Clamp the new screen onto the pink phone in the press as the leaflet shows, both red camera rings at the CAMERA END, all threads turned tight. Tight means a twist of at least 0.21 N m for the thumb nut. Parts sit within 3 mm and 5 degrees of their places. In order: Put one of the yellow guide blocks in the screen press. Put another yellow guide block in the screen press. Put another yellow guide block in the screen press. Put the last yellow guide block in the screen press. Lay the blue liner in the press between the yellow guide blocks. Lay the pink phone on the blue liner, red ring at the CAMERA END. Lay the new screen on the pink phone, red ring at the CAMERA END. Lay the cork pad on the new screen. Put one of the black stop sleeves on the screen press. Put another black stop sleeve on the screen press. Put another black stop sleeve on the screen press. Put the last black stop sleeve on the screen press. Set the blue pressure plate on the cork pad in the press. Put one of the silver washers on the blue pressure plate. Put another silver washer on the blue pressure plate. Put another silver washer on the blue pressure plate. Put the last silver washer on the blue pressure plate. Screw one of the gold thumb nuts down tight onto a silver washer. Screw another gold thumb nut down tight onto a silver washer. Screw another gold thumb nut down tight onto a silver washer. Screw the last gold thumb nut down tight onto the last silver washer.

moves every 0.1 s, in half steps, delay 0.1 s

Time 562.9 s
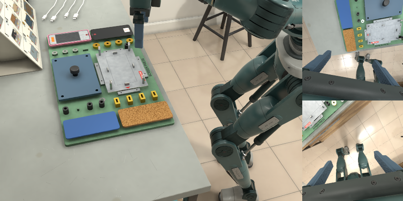C544 R543635552500600500510500600110e561593624 L497634449501600500509500600110e561595413

hold
B501501503
B505503512
B510506525
B515510538
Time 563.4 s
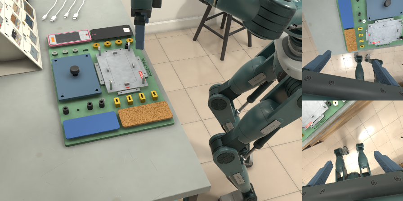C544 R542635549499600500508500600110e559593622 L498634446500600499507501600110e561594412

B519513548
B523516558
B526518566
B529520573
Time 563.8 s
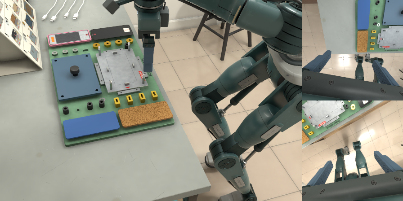C544 R530635531500600500493500600110e538593608 L502634422501600500492500600110e569595399

B530521577
B531522579
B530522579
B530521577
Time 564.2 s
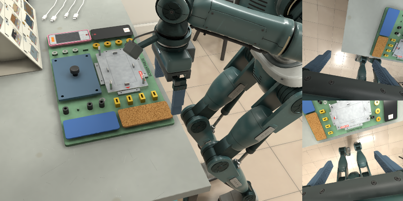C544 R517635501500600500470500596110e509593578 L514634388501600500470500595110e585595381

B528520574
B526519569
B524517561
B521514551
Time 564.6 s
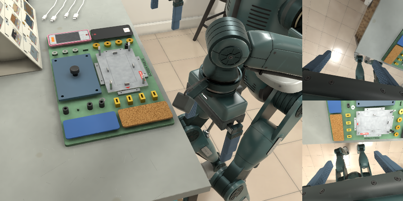C544 R512635471500600500451500587110e487593544 L533634360501600500450500587110e604595368

B516510540
B511507529
B506504516
hold
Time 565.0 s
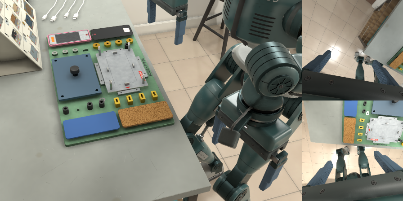C544 R512635455500600500442500581110e478593522 L545634347501600500441500581110e616595362

hold
hold
hold
hold
